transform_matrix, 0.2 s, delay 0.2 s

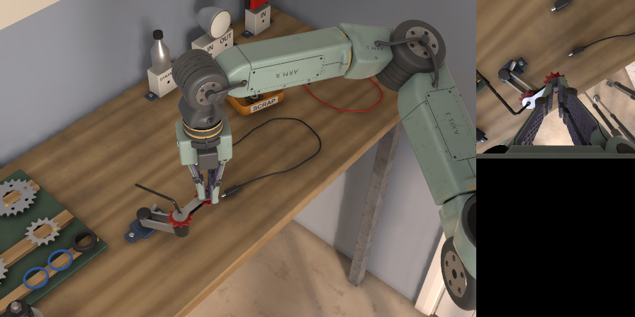R 695 -15 98, 0 0 -100, -84 -55 0, 7. Camera 361 633 940, 27 -63 -72, -92 -39 0
matrix: 0.548 -0.836 -0.003 0.695 -0.836 -0.548 -0.003 -0.015 0.001 0.004 -1.000 0.098; gripper: 0.007

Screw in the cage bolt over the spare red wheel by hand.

matrix: -0.310 -0.951 -0.003 0.701 -0.951 0.310 0.000 -0.014 0.001 0.003 -1.000 0.097; gripper: 0.000
